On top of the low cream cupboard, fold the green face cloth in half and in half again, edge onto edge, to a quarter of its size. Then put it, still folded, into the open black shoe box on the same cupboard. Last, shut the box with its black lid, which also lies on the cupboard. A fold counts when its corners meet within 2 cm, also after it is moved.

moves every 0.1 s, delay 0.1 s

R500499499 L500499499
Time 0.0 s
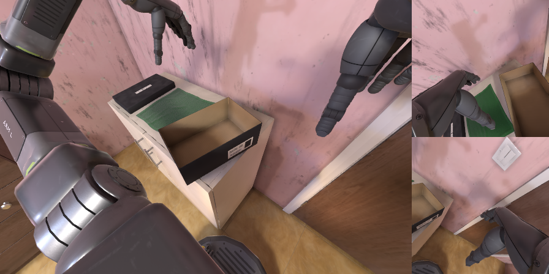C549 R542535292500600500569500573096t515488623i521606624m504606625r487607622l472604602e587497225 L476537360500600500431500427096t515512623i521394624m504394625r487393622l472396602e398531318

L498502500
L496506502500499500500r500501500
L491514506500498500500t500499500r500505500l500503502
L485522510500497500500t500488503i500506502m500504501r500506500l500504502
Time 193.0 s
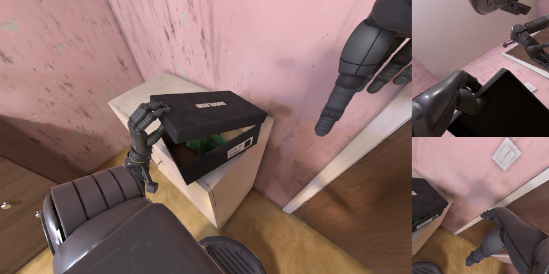C548 R541535292500600500569500573096t515488623i521606624m504606625r487607622l472604602e587497226 L468561325578469555519595526001t516459621i521443624m504444623r488444620l472443608e434625237

L500509499502501502500
L500508500502501501500e497500501
L501506500
L501504500t497489497m500501500l500502500
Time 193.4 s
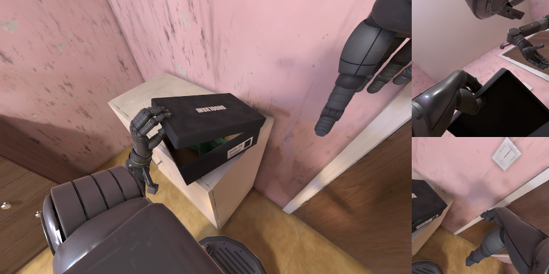C548 R541535292500600500569500573096t515488623i521606624m504606625r487607622l472604602e587497226 L468565325579469553518594529000t516459621i521443624m504444623r488444620l472443608e433625237

hold
hold
hold
L500496499t497492497i500508497l500501500
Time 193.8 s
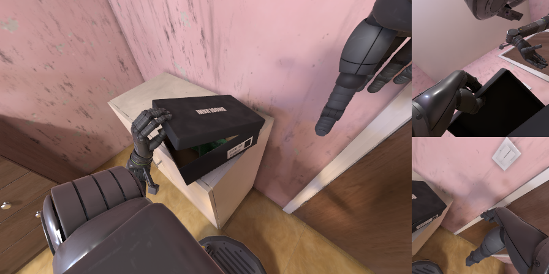C548 R541535292500600500569500573096t515488623i521606624m504606625r487607622l472604602e587497226 L468566325579469553518594529001t516458622i521442624m504443624r488444620l471443609e434625237

L500493498t499497499i500503499m500501500r500501499
L500493498t500501500i500499500m500499500r500499500l500499500
L500494498
Lt500501500m500498500r500499500l500499500
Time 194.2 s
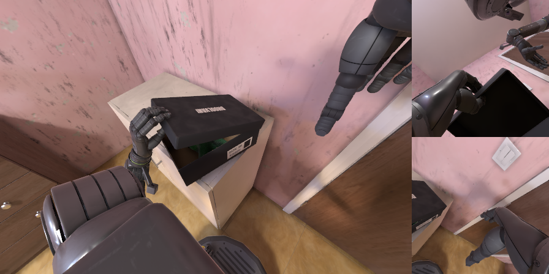C548 R541535292500600500569500573096t515488623i521606624m504606625r487607622l472604602e587497226 L468564325579469553517594529003t516459622i521440624m504443624r487443620l471442609e433625237

Lt500502500i500499500m500498500r500498500l500498500
Lt499506501i500496500m500494500r500494500l500495500
Lt499517502i500487501m500488501r500491500l499489500
Lt499523502i500484501m500486501r500485501l500485501
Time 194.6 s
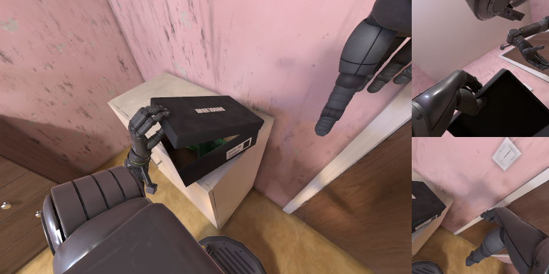C548 R541535292500600500569500573096t515488623i521606624m504606625r487607622l472604602e587497226 L467563324579469553518594529010t516463622i521437624m504439624r487439620l472439609e433625237

Lt499521501i500490501
Lt500508501i500497500l501492500
Lt500500501
hold
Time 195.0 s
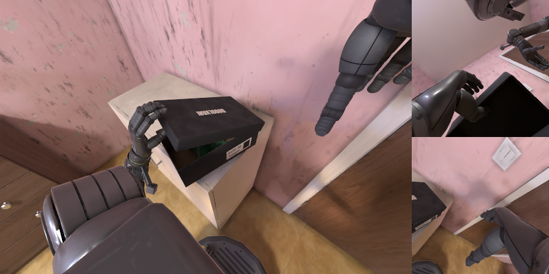C548 R541535292500600500569500573096t515488623i521606624m504606625r487607622l472604602e587497226 L467563324579469553518594529044t515484624i521425625m504426625r487426621l472424610e433625237

L501499499500500501500t500497500
L501499499499501502500
L500500499497501503500t500500499i500499500m500498500r500498500l500498500
L499501500493502504500t500501500
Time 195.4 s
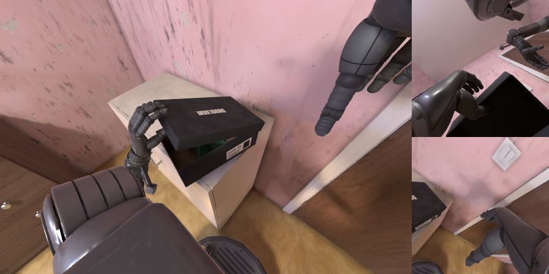C548 R541535292500600500569500573096t515488623i521606624m504606625r487607622l472604602e587497226 L467563324580471553516595528040t515481625i521425625m504426625r487425621l472423609e431624236

L499502500490502506500t500503500i500497500m500497500r500497500l500497500
L499503500487503508500t500503500
L499505500486504510500t500504500i500497500m500497500r500498500l500498500
L500506500486503511500t500504500r500498500l500498500e476482490
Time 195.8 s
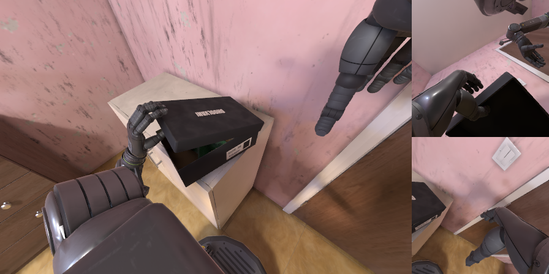C548 R541535292500600500569500573096t515488623i521606624m504606625r487607622l472604602e587497226 L467565324584486553508599513046t515484624i521423625m504423625r487422621l472420609e422618232

L500507500487502511500t500504500i500498500m500497500r500497500l500497500e482485492
L501508500489501511500t500503500i500498500e482484492
L501510500491501512500t500503500i500497500m500497500r500497500l500497500
L501510500492501512500t500501500i500497500
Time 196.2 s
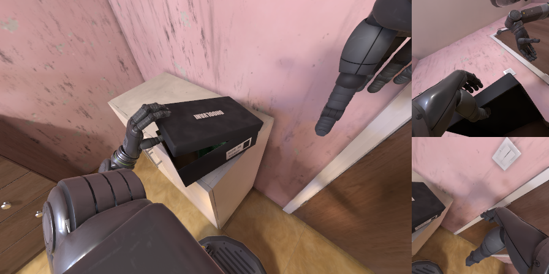C548 R541535292500600500569500573096t515488623i521606624m504606625r487607622l472604602e587497226 L467570325586508551493600496053t515488624i521420625m504420625r487420621l472417609e414611229

L501510500493500512500t500501500i500497500m500497500r500497500l500497500
L501511500493500512500i500497500
L501510499494500512500t500501500m500498500r500497500l500498500
L499508498495500510500e490487495
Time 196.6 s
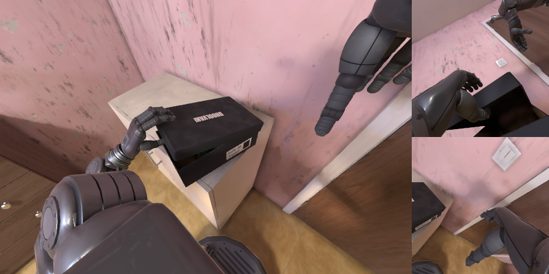C548 R541535292500600500569500573096t515488623i521606624m504606625r487607622l472604602e587497226 L467575325583527549476596486058t515490624i521417625m504417625r487417621l472414609e405603228

L496505496496500507500m500499500e498493494
L492503494497500504500e506500492
L489501493
L487500492
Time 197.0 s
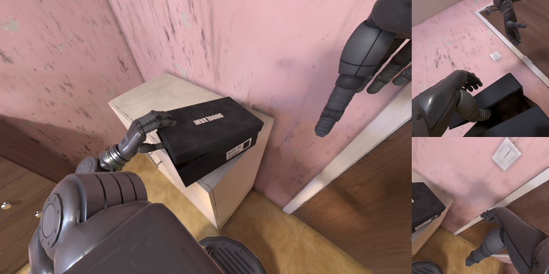C548 R541535292500600500569500573096t515488623i521606624m504606625r487607622l472604602e587497226 L464578323580537547468593481060t515490624i521416625m504416625r487415621l472413609e406602225

L487499492e509502490
L489499492e511505493
L491499493e511506495
L494500495
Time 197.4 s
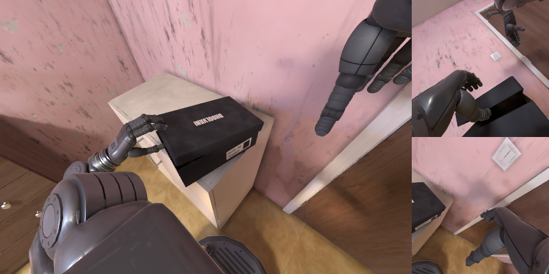C548 R541535292500600500569500573096t515488623i521606624m504606625r487607622l472604602e587497226 L459577320580537547468593481060t515491624i521416625m504416625r487415621l472413609e410602221

L496500497
hold
hold
hold
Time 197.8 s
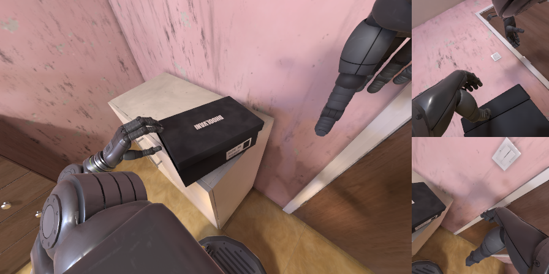C548 R541535292500600500569500573096t515488623i521606624m504606625r487607622l472604602e587497226 L457578319580537547468593481060t515491624i521416625m504416625r487415621l472413609e411603221

hold
hold
L502499500
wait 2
L502501500499500502500t500501500i500499500m500499500l500499500
L502504499498499504500t500503500i500497500m500497500r500498500l500498500
L503508498496499508500i500497500r500497500l501500500
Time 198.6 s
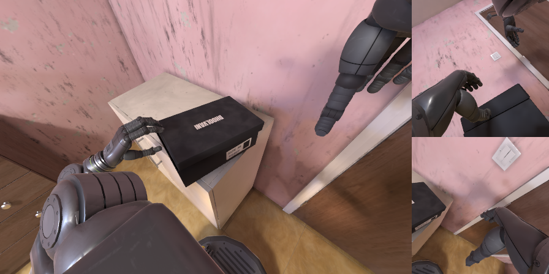C548 R541535292500600500569500573096t515488623i521606624m504606625r487607622l472604602e587497226 L457579319579540547466592480061t515491624i521415625m504415625r487415621l472412609e410602220

L503511497494499510500l500499500e493487494
L504512497493499511500t500503500i500497500m500497500r500497500l500498500e492486495
L504513498494499510500l500498500e492486496
L505511500496500507500l500498499
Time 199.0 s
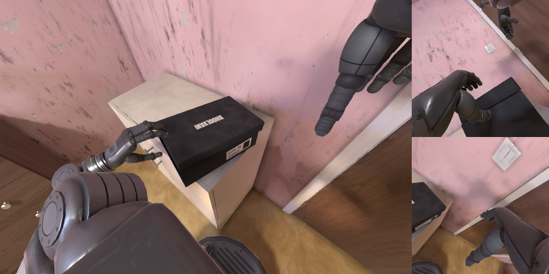C548 R541535292500600500569500573096t515488623i521606624m504606625r487607622l472604602e587497226 L458584318572554544454584472068t515495624i521412625m504412625r487411621l472410609e407596218

L506509501498500504500
L506507502
L506506503l500500501
L506506503l500499500
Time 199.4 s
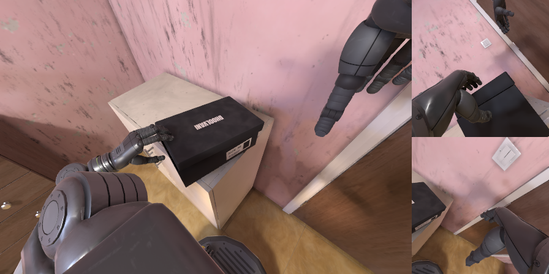C548 R541535292500600500569500573096t515488623i521606624m504606625r487607622l472604602e587497226 L459588318570557543451582470069t515495624i521411625m504411625r487411621l472408608e407596219

L506506503
L505504502
L503502502t500497500i500503500m500503500r500503500l500503501
L502501500t500496500i500503500m500501500r500506500l500506501
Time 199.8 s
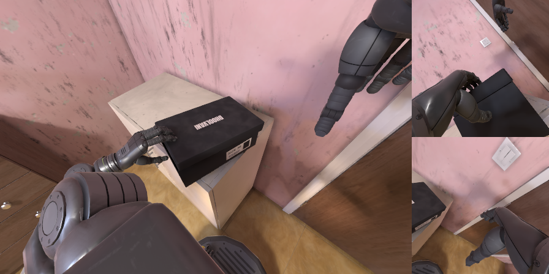C548 R541535292500600500569500573096t515488623i521606624m504606625r487607622l472604602e587497226 L461590319570557543451582471069t515495624i521411625m504411625r487411621l472408608e407598220

L501501500t501492500i500505500m500502500l500506501
L500501499t500493500i500505500m500503500r500501500l500504500
L499502499t500494500i500506500m500504500r500501500l500503500
L499502499r500502500
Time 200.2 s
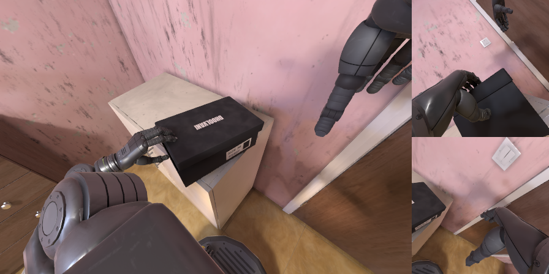C548 R541535292500600500569500573096t515488623i521606624m504606625r487607622l472604602e587497226 L461590319570557543451582471063t515489624i521411625m504411625r487413621l473416609e408598219

L499502499t500497500
L498502499
L498502499
L498504499
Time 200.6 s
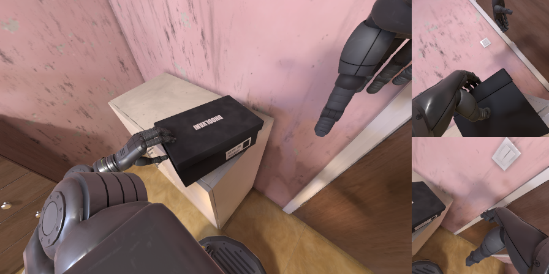C548 R541535292500600500569500573096t515488623i521606624m504606625r487607622l472604602e587497226 L460590319570556543452583471062t515488624i521411625m504411625r487413621l473417609e408598219

L499506500
L499508500t500498500r500501500
L499509500
L500509501r501502500
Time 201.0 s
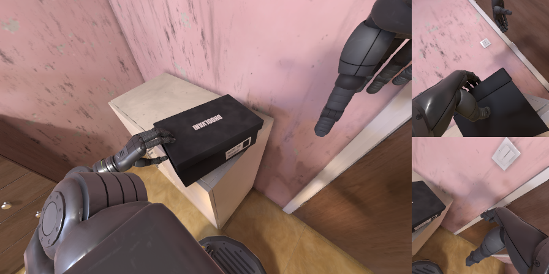C548 R541535292500600500569500573096t515488623i521606624m504606625r487607622l472604602e587497226 L459591318571556544452583472063t515486624i521408625m504408625r487410621l473416609e409599218

Lr501502501l500499500
hold
L500506501r500502501
L500506501r500501500
hold
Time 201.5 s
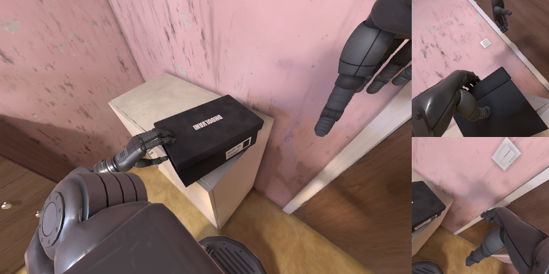C548 R541535292500600500569500573096t515488623i521606624m504606625r487607622l472604602e587497226 L459592318571555544453583472065t515486624i521406624m504406625r487407621l473414609e410599218

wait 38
L501503501498500501500
L501501501499500500500t500502500i500510501m500509500r500503500l500499500
L501501502500500499500t500505500i500508501m500508500r500505500e498498500
L501501502501500498500t500507500i500506501r500505500l500497500e498498499
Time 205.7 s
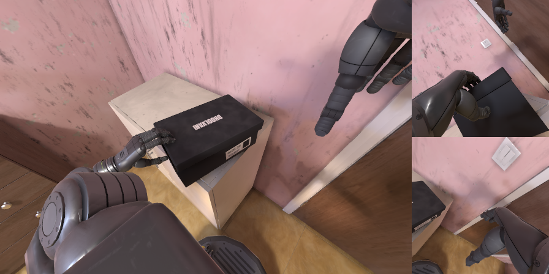C548 R541535292500600500569500573096t515488623i521606624m504606625r487607622l472604602e587497226 L459591318572554544454584472064t515487624i522409625m504408625r487409621l473413609e410599218

L501502501502500497500t500506500i499506501r500504500e499498499
L501503501502500496500i499506500m500507500r500504501e501500499
L501504501502500496500t500501500i499507500m500507500r500504501
L501504501502500497500i500507500m500508500e501500498
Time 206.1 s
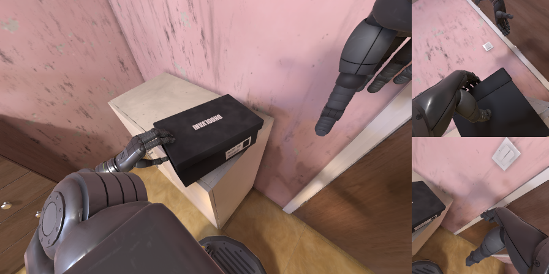C548 R541535292500600500569500573096t515488623i521606624m504606625r487607622l472604602e587497226 L460591318575548545459588475068t515493624i521410625m504410625r487411622l473411609e410599218

L501504501502500497500i500508500m500508500r501504500e500499499
L502504502502500496500m500508500r501505500e500500500
L502504503502500496500i499509500m500509499e502504502
L503505503502500496500e502504502
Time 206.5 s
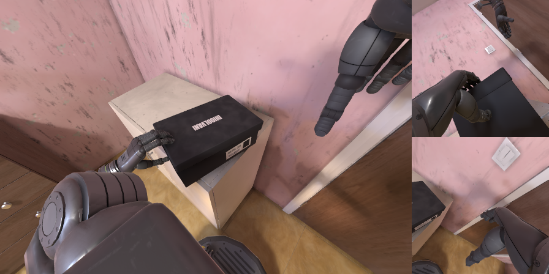C548 R541535292500600500569500573096t515488623i521606624m504606625r487607622l472604602e587497226 L460591319577543547463590478066t515492624i521412625m504411626r488413622l473411609e411599218

L503505502502500496500i499509500m500509499e502503501
L503506502502500496500r500504499e503503500
L503504502502500495500i500502500m500503500r500501499e503504501
L502501501503500495500i501496500m500496500r500498500e502503501
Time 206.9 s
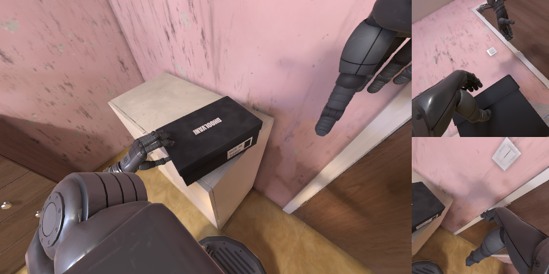C548 R541535292500600500569500573096t515488623i521606624m504606625r487607622l472604602e587497226 L461593319579537548468593481058t515492624i520420625m504420625r488417621l473411609e411600218

Li501494500m500494500r500497500
L502499500
hold
hold
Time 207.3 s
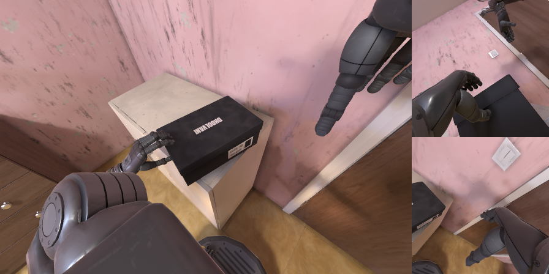C548 R541535292500600500569500573096t515488623i521606624m504606625r487607622l472604602e587497226 L461593319580534549471594483064t515493624i521414625m504414625r488414621l473411609e411601218

L500499499e497496499
L498497498e494492497
L495494497e493490497
L493490497499500501500i500501501r500501500l500501500e494491498
L492483500498502503500t500495500i500504500m500501500e492494502
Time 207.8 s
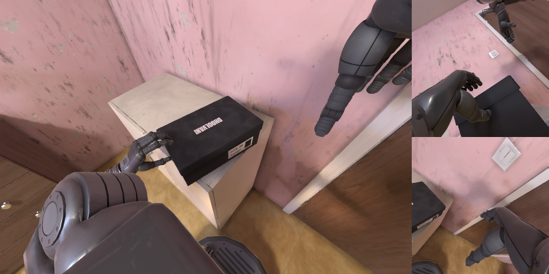C548 R541535292500600500569500573096t515488623i521606624m504606625r487607622l472604602e587497226 L459591318580534549471594483064t515493624i521414625m504414625r488414621l473411609e409597217

L494477503498503504500t500498500i500503500m500502501r500502500l500502500e489497508
L499472509497504506500t500495500r500503500l500503500e483499518
L506471515495504509500t501487499i500506500m500505500r500504500l500504500e476498528
L514474521494504512500t500498500i500502500m500504500e469495538
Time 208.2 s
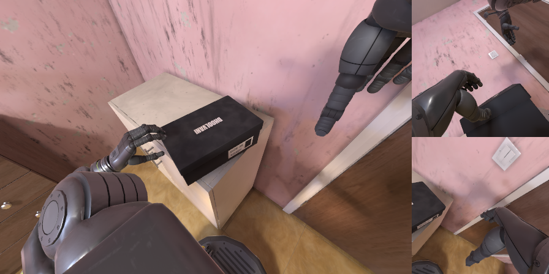C548 R541535292500600500569500573096t515488623i521606624m504606625r487607622l472604602e587497226 L457582320580542544463591480058t515489624i521417625m504416626r488416621l473415609e402596224

L521481524493504514500t500494500i500505500r500503500l499503500e464490546
L527487526492503515500t499503500i500501500m500502500e462482554
L532491527492503517500t499500500i500502500m500503500r500502500e461473563
L533494526492502517500t500498500i500502500m500502500r500502500l500502500e465463567
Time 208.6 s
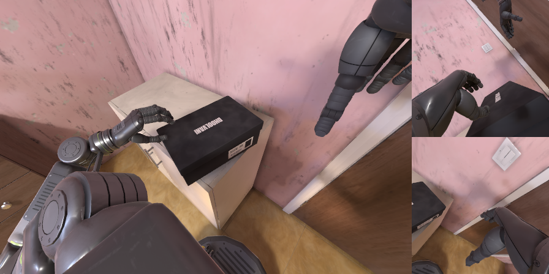C548 R541535292500600500569500573096t515488623i521606624m504606625r487607622l472604602e587497226 L465576330572561534445579474048t515483624i521422625m504420625r488419621l472418609e387589246

L533495525492502518500t501492500i500504500m500502500r500503500l500502500e472458573
L531496520492502518500t500499500i500501500e480459568
L528498515492501518500t500495499i500504499m500503499l500502500e492465566
L524500509492500518500t500503500i500499500m500502500e500475559
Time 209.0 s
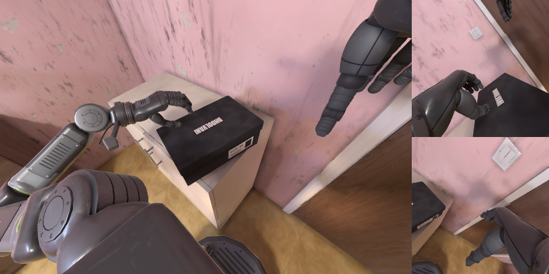C548 R542535292500600500569500573096t515488623i521606624m504606625r487607622l472604602e587497225 L477575338555580523426560469042t515480624i521424625m504422625r488422621l472420609e379573274

L522501505492500518500t500502500i500500501m500502500r500502500e507484557
L521501503492499518500i500499501e513488557
L520502502492499518500t500501500m500499500l500501500e519487558
L519503502492499519500m500501500e522485557
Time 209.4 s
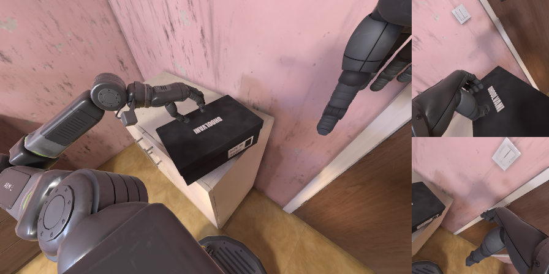C549 R541535292500600500569500573096t515488623i521606624m504606625r487607622l472604602e587497225 L484576340533594514414535463042t515482624i521424626m504424625r488424621l472421609e383566297

L520503501493500518500i500502499m500499500r500501500l500502500e527479554
L519505501493500517500t500496500i500504499m500501500l500501500e525478546
L516507500494500514500t500499500i500501500m500501500e523478535
L512512499496500511500t500496500i500502500e517485523
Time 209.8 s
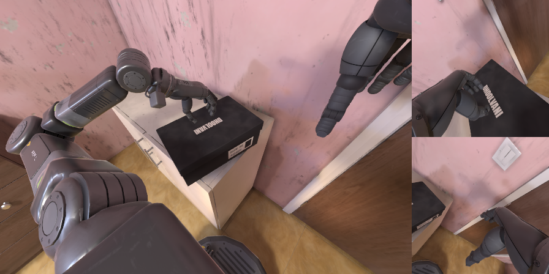C549 R542535292500600500569500573096t515488623i521606624m504606625r487607622l472604602e587497225 L491579340509600504409509460040t515480624i521427625m504424625r488425621l472423609e393558316

L508515498497500507500t500501500i500498500m500501500e510491513
L504516497i500499500e503497503
L502515497
L501512498
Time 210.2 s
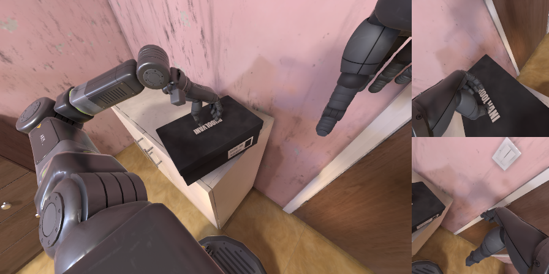C549 R541535292500600500569500573096t515488623i521606624m504606625r487607622l472604602e587497225 L493585340500600500408500460040t515480624i521426625m504425625r488425621l473423609e396555319

L501509498
L500507499
L500509499
L500510499
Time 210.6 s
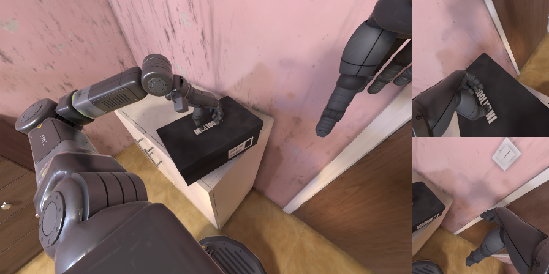C548 R542535292500600500569500573096t515488623i521606624m504606625r487607622l472604602e587497226 L494588340501600500408501460040t515481624i521426625m504425625r488425621l473423609e396556319

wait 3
Li500499501
Lt501499501
Li500498501m500500501
hold
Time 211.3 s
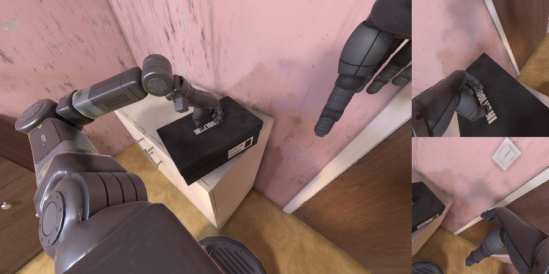C548 R541535292500600500569500573096t515488623i521606624m504606625r487607622l472604602e587497226 L494587340501600500408501460040t515481624i521427626m504426626r488425621l473423609e396556320

L500511499
Lt501499501
L500512499
L500513499i501497500m500500499
hold
L500514499
hold
Li500497500
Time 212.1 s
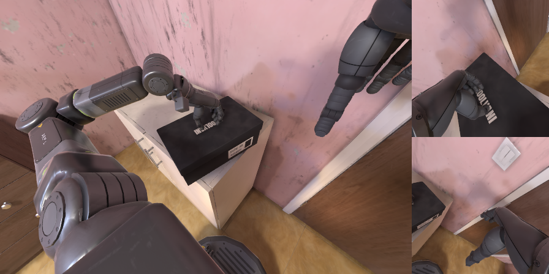C548 R541535292500600500569500573096t515488623i521606624m504606625r487607622l472604602e587497226 L494587341500600500408500460040t515481625i521426625m504426625r488425621l473423609e396555321

Lt501499500
hold
L500513499m500500501
L500510499
L500506499
L500499499i501497501
L500490499t502499500
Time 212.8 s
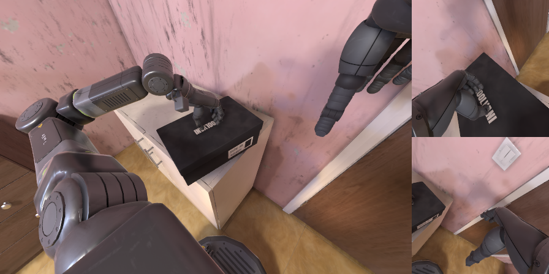C548 R541535292500600500569500573096t515488623i521606624m504606625r487607622l472604602e587497226 L494587340500600500408500460040t515480624i521425625m504425625r488425621l473423609e396555320

L499479500i500498501
L496471502t500503500m500497500r499498500l500498500
L491470506501500499500t499505500i499498500m500496500r499496500l500496500
L485471511501499498500t499503500i500500499m500498500r500498500l500498500
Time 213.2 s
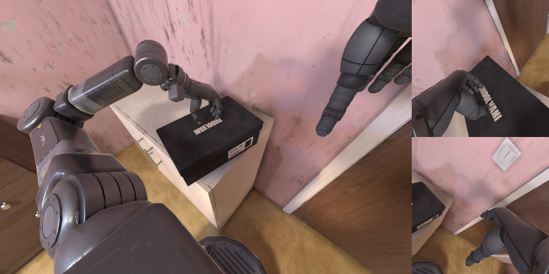C549 R541535292500600500569500573096t515488623i521606624m504606625r487607622l472604602e587497225 L492578341501600500408501460044t516482624i521422626m504423626r487423621l473421609e396555320

L477473518501499497500t499507500i500495499m500494500r500494500l500494500
L472473522502499497500t499502500i500499500m500498500r500498500l500498500
L469473525502499497500t500507500i500494500m500493500r500493500l500494500
L468474525502498497500t500502500i500499500m500499500r500498500l500499500
